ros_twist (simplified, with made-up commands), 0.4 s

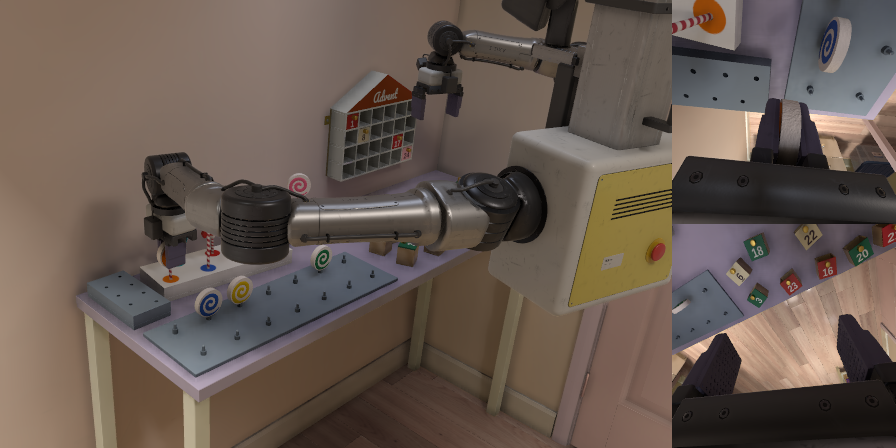R 544 -59 348, 0 0 -100, 0 -100 0, 94. L 432 628 140, 0 -1 -100, -97 -25 1, 12. Base. Camera -728 986 764, 78 -48 -41, -50 -86 7

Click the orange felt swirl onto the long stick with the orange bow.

right_twist: {linear: {x: 0.000, y: 0.000, z: 0.000}, angular: {x: 0.00, y: 0.00, z: 0.00}}
right_gripper: {position: 0.094}
left_twist: {linear: {x: 0.161, y: -0.042, z: 0.169}, angular: {x: -0.02, y: 0.02, z: -0.10}}
left_gripper: {position: 0.009}
cmd_vel: {linear: {x: 0.000, y: 0.000}, angular: {z: 0.000}}
